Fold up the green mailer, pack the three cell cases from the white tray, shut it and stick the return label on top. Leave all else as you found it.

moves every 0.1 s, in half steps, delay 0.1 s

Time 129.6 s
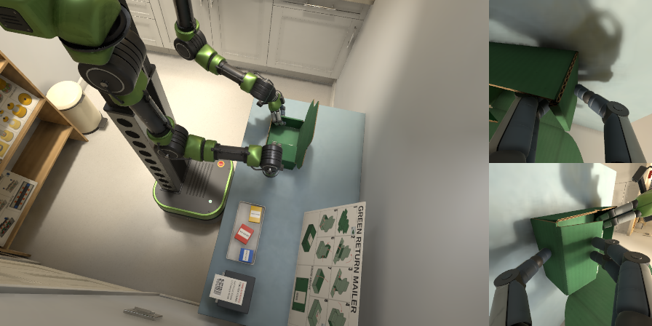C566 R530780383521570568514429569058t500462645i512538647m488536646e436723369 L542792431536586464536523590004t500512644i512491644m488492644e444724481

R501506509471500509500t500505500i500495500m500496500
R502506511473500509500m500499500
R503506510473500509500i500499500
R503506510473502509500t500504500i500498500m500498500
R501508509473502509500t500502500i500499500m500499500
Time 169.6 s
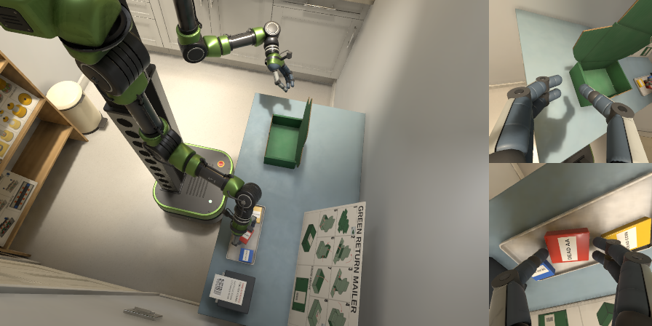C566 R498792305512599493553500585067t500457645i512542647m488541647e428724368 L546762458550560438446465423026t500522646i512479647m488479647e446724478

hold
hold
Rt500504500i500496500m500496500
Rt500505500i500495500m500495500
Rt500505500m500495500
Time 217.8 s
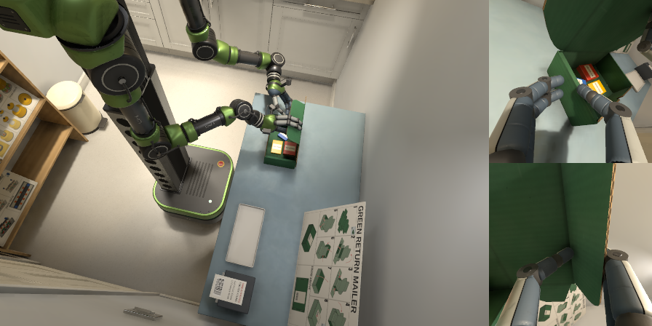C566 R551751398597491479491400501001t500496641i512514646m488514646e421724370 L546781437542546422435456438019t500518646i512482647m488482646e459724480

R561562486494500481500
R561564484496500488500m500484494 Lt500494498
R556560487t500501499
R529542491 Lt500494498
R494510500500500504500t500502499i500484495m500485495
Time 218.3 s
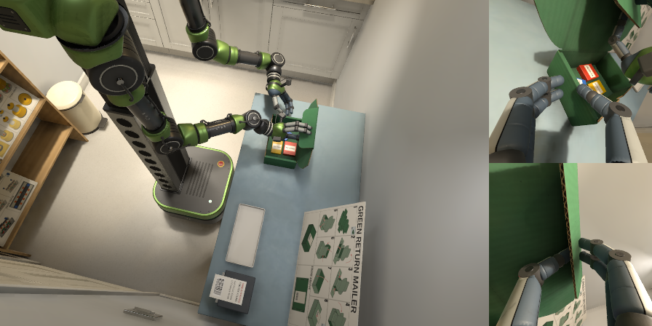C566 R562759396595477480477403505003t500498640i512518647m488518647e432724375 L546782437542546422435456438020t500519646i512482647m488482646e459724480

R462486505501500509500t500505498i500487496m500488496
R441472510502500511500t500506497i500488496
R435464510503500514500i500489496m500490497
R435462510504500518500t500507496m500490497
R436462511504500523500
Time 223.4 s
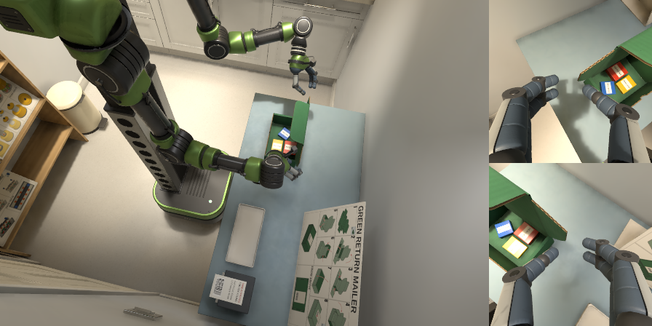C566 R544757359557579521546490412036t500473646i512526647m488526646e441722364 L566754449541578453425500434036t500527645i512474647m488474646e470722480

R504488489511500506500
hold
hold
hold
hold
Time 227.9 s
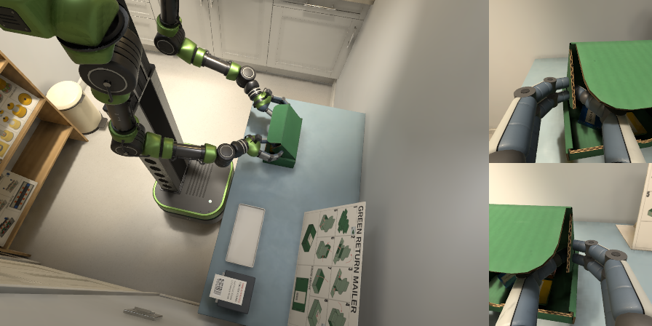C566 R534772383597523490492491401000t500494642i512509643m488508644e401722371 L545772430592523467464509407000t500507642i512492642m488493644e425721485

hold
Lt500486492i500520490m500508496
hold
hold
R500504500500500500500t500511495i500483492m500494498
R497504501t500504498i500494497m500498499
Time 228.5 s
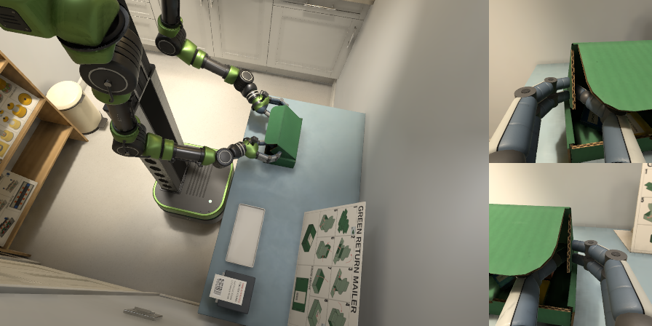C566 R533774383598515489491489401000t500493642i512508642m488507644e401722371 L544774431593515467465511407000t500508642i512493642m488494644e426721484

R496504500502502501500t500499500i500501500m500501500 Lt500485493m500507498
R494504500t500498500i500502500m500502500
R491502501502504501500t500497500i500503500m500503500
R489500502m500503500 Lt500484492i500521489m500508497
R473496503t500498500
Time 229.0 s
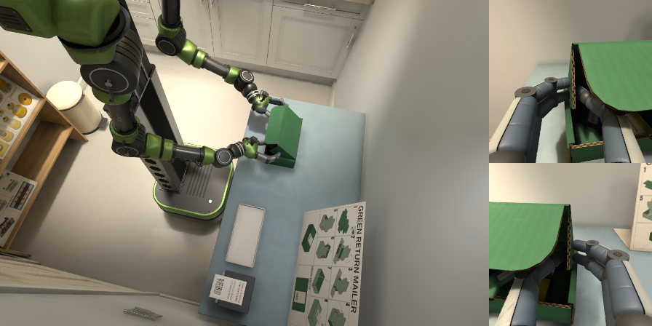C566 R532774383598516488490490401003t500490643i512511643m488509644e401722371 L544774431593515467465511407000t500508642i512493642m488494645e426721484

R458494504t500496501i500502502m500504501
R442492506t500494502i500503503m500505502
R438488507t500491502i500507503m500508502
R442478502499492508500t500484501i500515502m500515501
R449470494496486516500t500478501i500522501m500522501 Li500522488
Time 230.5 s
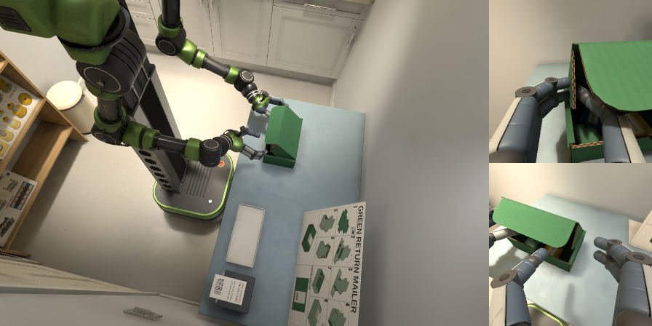C566 R514757385585552514525485404070t500456645i512543646m488543646e388717379 L544774431593515467465511407000t500508643i512493642m488494645e426721484

R537450537493470538500
R549470548494474534500
R558486557495476532500
R561492561495476530500
R563494561495474530500
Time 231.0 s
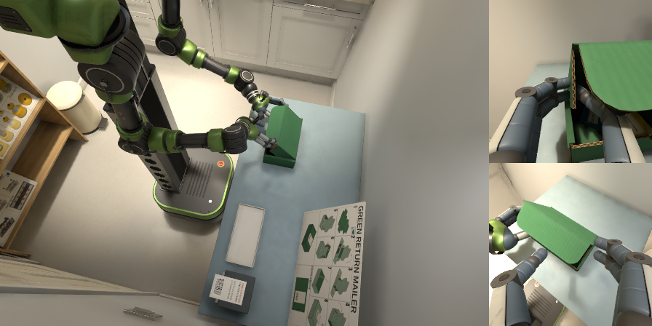C566 R521748393565571526546490412070t500456645i512543646m488543646e409723373 L544774431593515467465511407000t500508643i512494642m488494645e426721484

R561498559496476528500
R551510547497482520500
R539524533
R528536523 Lt500484492i500523486m500506498
R522540516498498499500t500503500i500497500m500497500 Lt500488494i500518490m500504498
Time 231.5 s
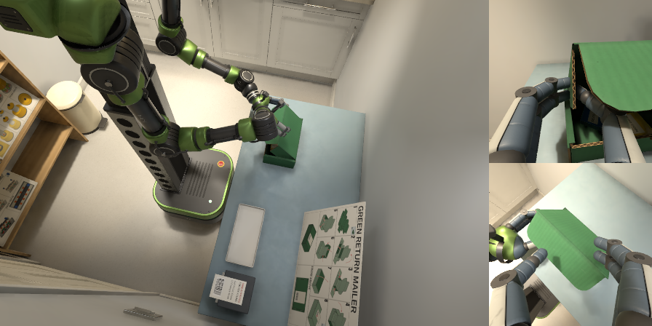C566 R532750404548582532559497419070t500456645i512543646m488543646e432724371 L544774431593515467465511407000t500509643i512494642m488494645e426721484

R512540513486500491500t500505500i500496500m500496500 Lt500496498i500507497m500502499
R505536510476500483500t500503500i500497500m500497500 L496502499500502500500t500501500i500499500m500499500
R498524506476500483500t500506500i500495500m500495500 L496502500t500502500i500498500m500498500
Rt500499500i500499500m500499500 L494502500t500503500i500497500m500497500
Rt500499500 L493500502500500500500t500503500m500497500
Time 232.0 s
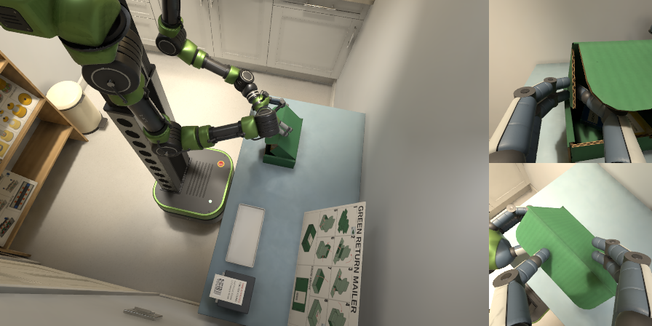C566 R535757406553581524559486420063t500460646i512539647m488539646e431724372 L544774431593516467465511407001t500511643i512491642m488493645e426721484

Ri500502500m500502500 L490498503i500498500
L476496508t500501500i500499500
Ri500501500 L458492515498500499500t500503501i500497502m500494501
R497500501 L444490520t500504502i500495503m500493501
L441488521497502501500t500505502i500495503
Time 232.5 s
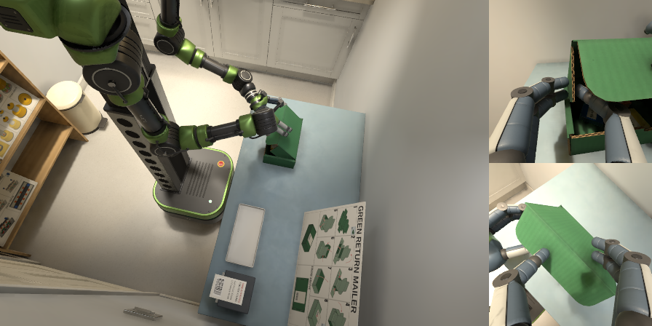C566 R535758406554581522558482421064t500459645i512540647m488540646e430724372 L541774432593516467465510407007t500514643i512489643m488489645e423721485

L459492523497508509500i500495503m500496501
L483496524493516519500
L501500526492522527500i500498501
L509502527491524531500m500499500
L511504528490526533500
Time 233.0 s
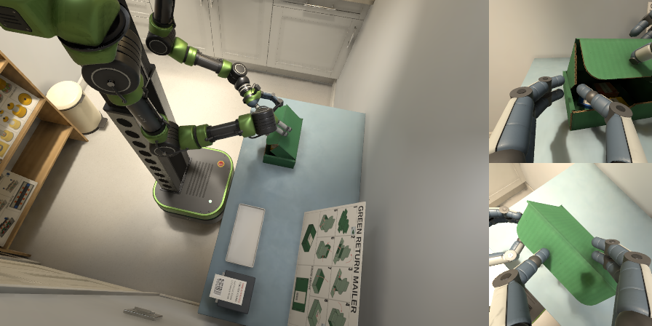C566 R535758406555581522558482421064t500459645i512540647m488540646e430724372 L534773436589521460458504409018t500518645i512483647m488483647e417719481

L511506528490526533500
L511504528490526533500
L511504528490526533500
Rt500501500 L510504529490526533500
L511502528491524531500
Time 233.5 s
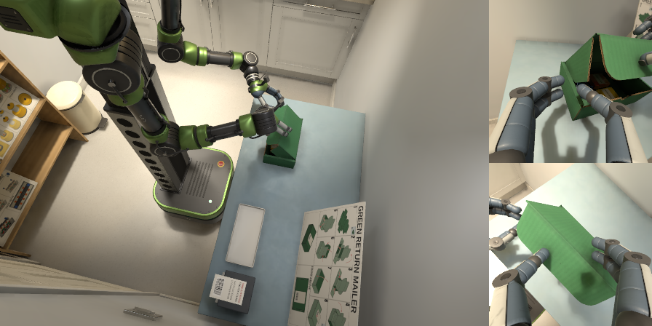C566 R535758406554581522558482421064t500459645i512540647m488540646e430724372 L537774441574536443444487418019t500518645i512482647m488482646e427722475

L508502520494518523500
hold
hold
L497498501499502502500
hold
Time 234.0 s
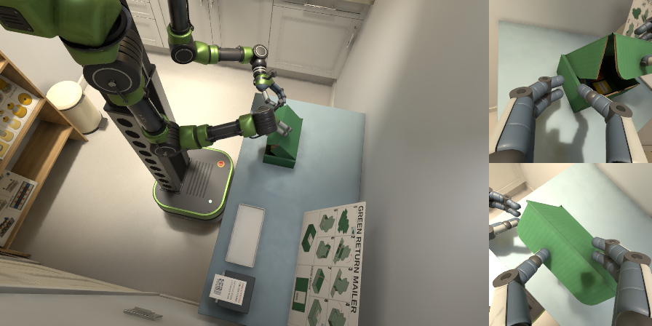C566 R535758406554581522558482421063t500459645i512540647m488540646e430724372 L538775445561543434438475426019t500518645i512482647m488482646e436723476

hold
hold
L526506486496508511500
L553516473492518523500
L577522460489526530500
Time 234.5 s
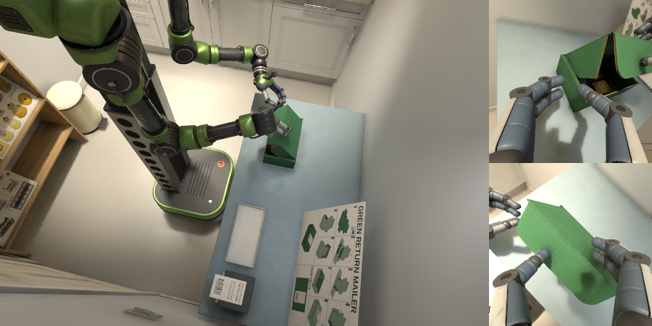C566 R535758406554581522558482421063t500459645i512540647m488540646e430724372 L538775444560543433437474427019t500518645i512482647m488482646e438724476

L582524458488528532500
Rm500499500 L561524467491522524500
L533524480494512515500
L508526490
R494498500499500497500t500503500i500497500m500496500 L498524495
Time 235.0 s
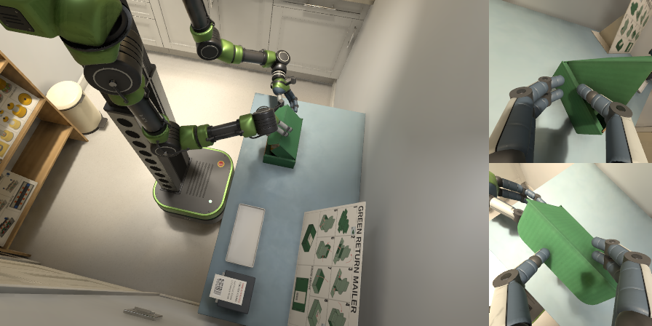C566 R535758406554581522558482421063t500459645i512540646m488540646e430724372 L551780437541547422433458439019t500518645i512482647m488482646e463723481

R493506502490500492500t500508499i500494500m500494500 L494520498
R494514504482500485500t500515498i500488499m500488499
R493520506473500480500t500519496i500486498m500484498
R493522508470498478500t500514497i500490498m500486498
R493522508470498478500t500504499i500498499m500493499 Lt500497500
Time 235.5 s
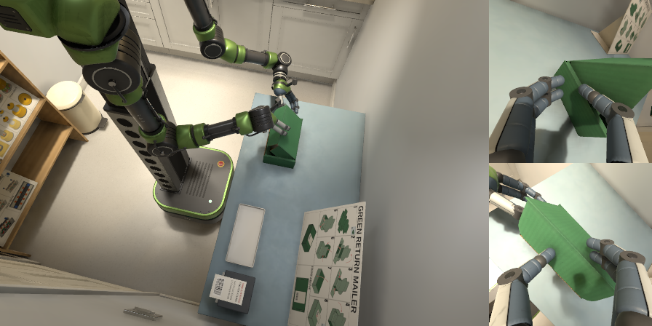C566 R534759407559579516557473423044t500471644i512530646m488535646e427724372 L552781437541546421433456440022t500521645i512482647m488482646e466722481

R490522509472500479500t500505500i500495500m500489499 L491516495
R492522510473500480500t500502501i500498501m500492500 Lt500496500
R492522510473500480500t500500502i500498501m500494500 Lt500495500
R495522509475500480500t500497502i500502501m500496500
R495522509475500480500t500494502i500504501m500499500 Lt500495500
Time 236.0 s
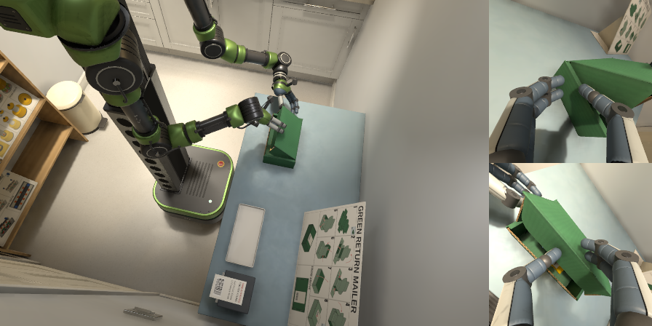C566 R533763408570571502552450431031t500478643i512523645m488529646e421724371 L552781437540546421433456440022t500521646i512482647m488482646e467722481

R495522509475500480500t500493501i500506501m500501500
R497520509476500483500t500494501 Lt500495500
R498516506483500487500t500495501
Rm500497500
Rm500495500 Lt500494499
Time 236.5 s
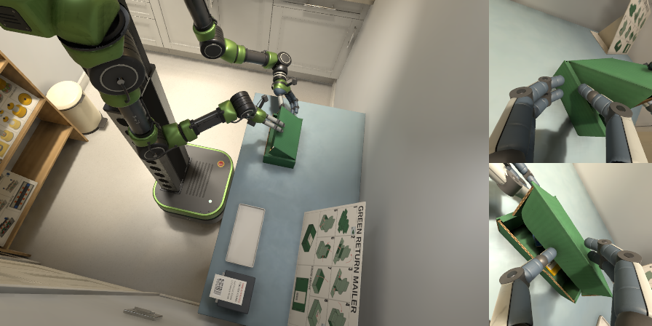C566 R532766410578562491545434440045t500469645i512529647m488534647e418724369 L552781437540546421433456441021t500520646i512482647m488482646e466723481

Rt500499500
Rt500499500m500493499
hold
R500504500500500500500m500497499 Lt500494498
R497510501494500493500t500506499i500496499m500495499
R495518502485500488500t500512497i500492498m500491498
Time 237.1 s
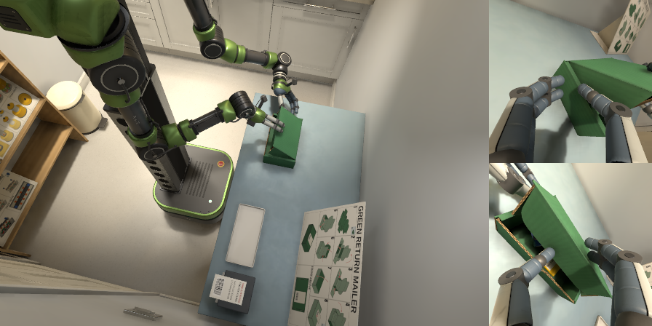C566 R532767410579560490544432442047t500467646i512529647m488533647e418724369 L552781437540546421433456441021t500520646i512482647m488482646e466723481

R490524503481500487500t500516495i500488497m500487497
R490526505485500488500t500513496i500491498
R489522507499500497500t500504499i500498500m500491499 Lt500493499
R488518508510500508500t500493502i500507501m500498500
R488514508520502516500t500487503i500512502m500502501
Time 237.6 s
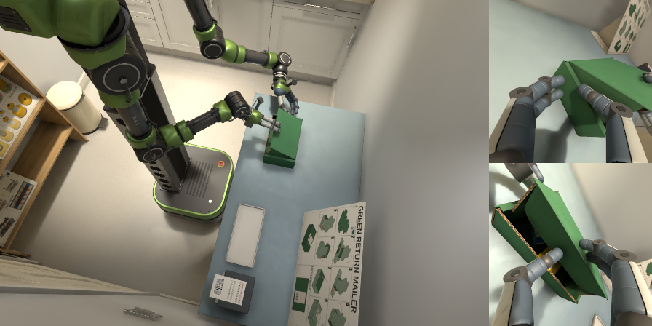C566 R530771411583554486540425447029t500480642i512521645m488530646e416724367 L552781437540546421433456441020t500520646i512482647m488482647e466723481

R488514508525502520500i500509502m500501500
R491514507528500521500t500485502i500511501m500505500
R489514507530500522500t500487501 Lt500493498
R489514507532500523500t500491501m500502500
R489516507532500524500t500498500i500504500m500501500
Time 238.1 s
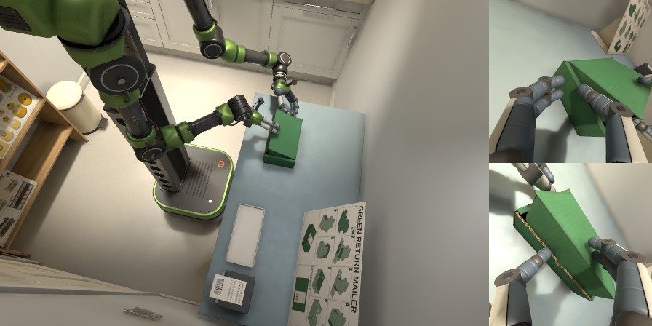C566 R528774413575566495548440436061t500460646i512535647m488540647e416724368 L552781437540545421433456441020t500520646i512482647m488482646e466723481

R488522504535500526500t500502500m500499500
R490526503536500528500
R493532502532500523500m500496500
R496534500524500517500m500495500
Rm500494500
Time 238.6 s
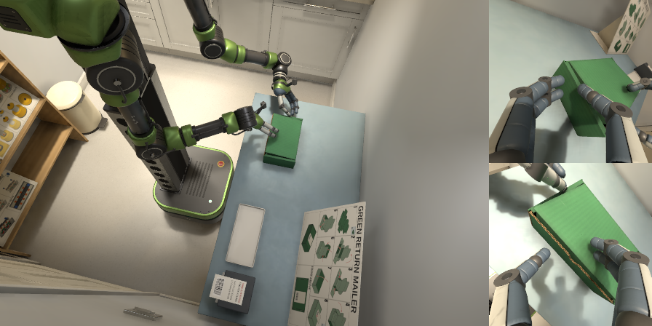C566 R525778414564576511556464425063t500460646i512538647m488543647e417724369 L552781437540546421433456441020t500519646i512482647m488482646e466723481

R498516499m500493500
Rm500492500
Rm500492499
Rm500492499
Rm500492499
hold
Rm500492500
R498500499t500504500i500496500 L495516496t500492498
R496480500t500512500i500488500m500487500 L495500496
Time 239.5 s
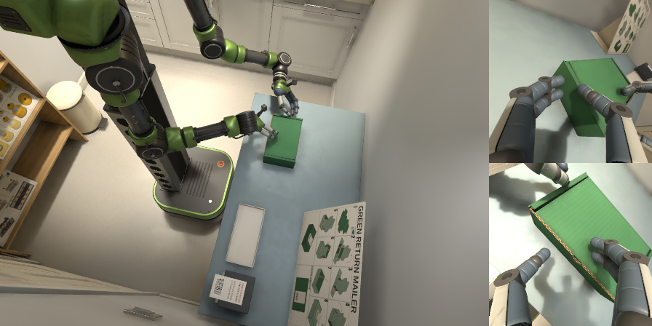C566 R525781414562578514557468424061t500460646i512538647m488539646e418724370 L552781437540546421433456441020t500519645i512482647m488482646e466723481

R491456497t500512500i500488500 L493480502t500496498i500497500m500497500
R486436469t500512500i500488500m500488500 L487458525510494502500
R479428437t500504499i500497500m500498500 L483438553515488501500t500500499i500497500
R471426411t500513496i500491498m500491498 L475426574518484502500t500505501
R474430397t500502500i500499500m500498500 L470424583518482502500t500506502
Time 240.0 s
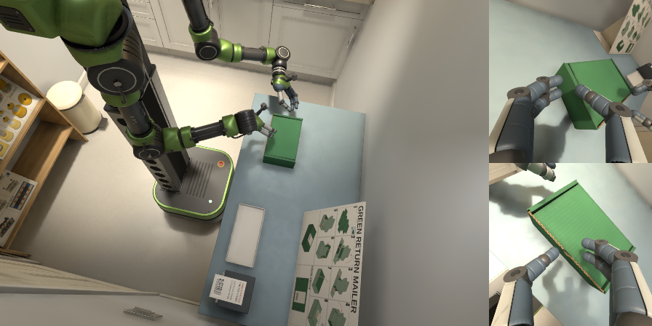C566 R523771408561578514557469424034t500474645i512525647m488526646e415724369 L551775442542551425436458436019t500516644i512480647m488480647e460724481

R499450387495502492500t500510497i500492498m500492498 L471426585518482502500
R528474376491502484500t500498502i500499501m500499501 L474432582518482504500t500503501
R548494369487504478500t500504499i500496499m500497499 L484452560514486503500
R552502364483504477500t500510497i500492498m500492498 L492472533
R545504359480504478500t500498501i500501501m500501501
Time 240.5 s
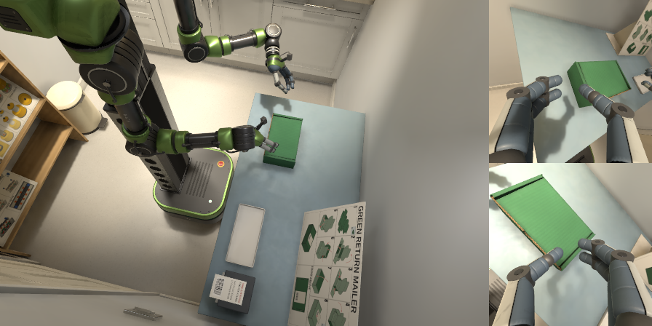C566 R526764385567573511554462425021t500481644i512519646m488520645e412724372 L546763457549560436445465425025t500522646i512479647m488479647e448724478

R536502356479504477500 L497496503
R524502353478504479500t500492503
R516502352478504479500t500496501
R506504351476504483500
R498506350476504485500i500501500
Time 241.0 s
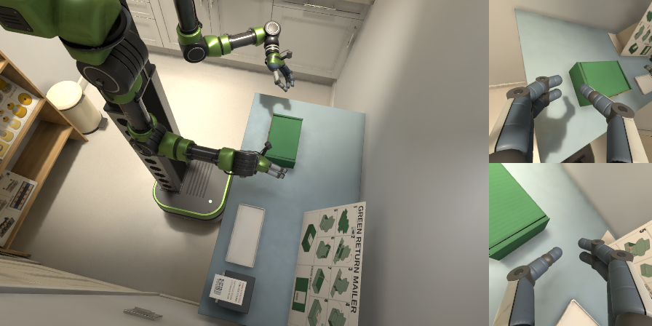C566 R532764357577563501546445430025t500478646i512520647m488521647e416724374 L546762458549560437445465424026t500522646i512479647m488479647e447724478

R487506350475502487500
R478506351474502488500
R468506354474502488500
R460506355474502490500
R450506358473502492500
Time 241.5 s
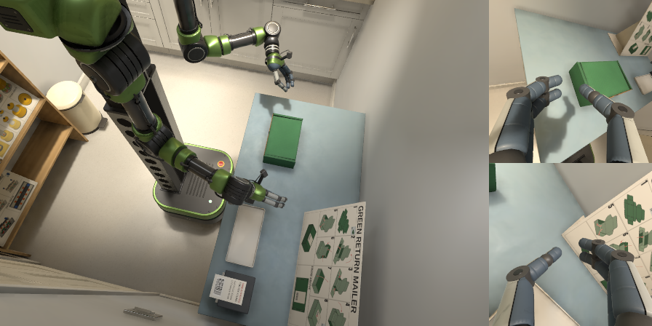C566 R530765328583556491540431439026t500478646i512521647m488521647e420724373 L546762458549560437445465424026t500522646i512479647m488479647e447724478

R440508363474500495500
R429510367474500497500
R424512372475500499500
R415512377474500501500
R407512383476500502500
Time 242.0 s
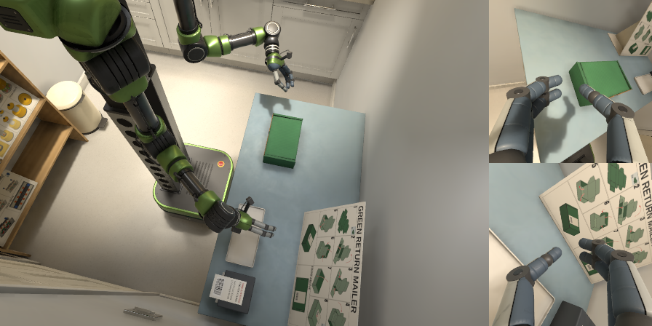C566 R518767301585550482537420452026t500478646i512521647m488521647e423724371 L546762458549560437445465424026t500522646i512479647m488479647e447724478

R398512390478500502500
R391512396477500504500
R387514403478498507500
R381516412480498508500
R377518418482498508500
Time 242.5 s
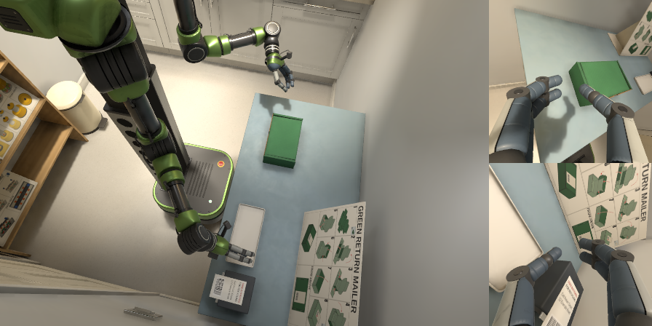C566 R497769280584549476539415465026t500478646i512521647m488521647e425724367 L546762458549560437445465424026t500522646i512479647m488479647e447724478

R371516427481498510500
R366518436481498510500
R361518443483496511500
R360518453485496512500
R363516460487496512500
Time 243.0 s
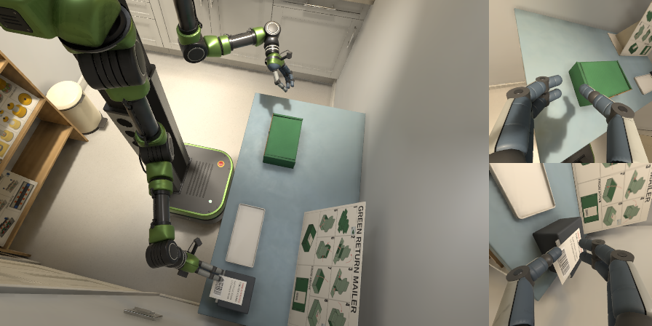C566 R472773266582550472545414477026t500478646i512521647m488521647e424724363 L546762458549560437445465424026t500522646i512479647m488479647e447724478

R400514476
R441508487495500507500
hold
hold
hold
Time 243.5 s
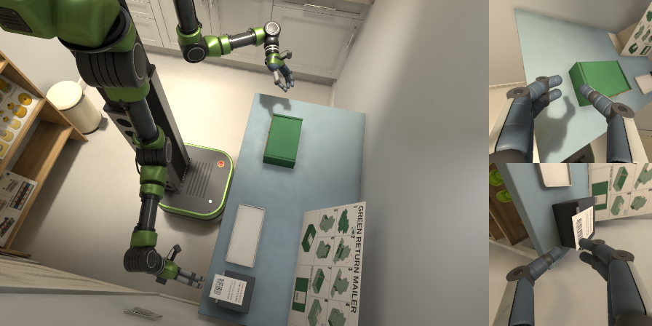C566 R457775261580553471550415481026t500478646i512521647m488521647e423724360 L546762458549560437445466424026t500522646i512479647m488479647e447724478

R499498502
hold
hold
hold
R499498502 L497498503
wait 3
R511506500495500490500
R523514496492500482500
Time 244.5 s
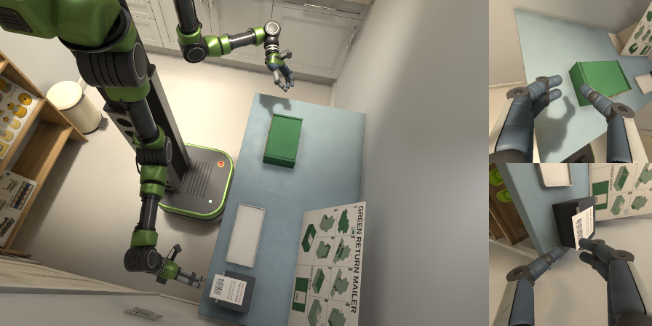C566 R457775261579553471550415481026t500478646i512521647m488521647e423724360 L546762458549560437445466424026t500522646i512479647m488479647e447724478

R534522493490500475500
R538522490489500472500
R542518490490500475500
R542512490492500480500
R544506491495500485500
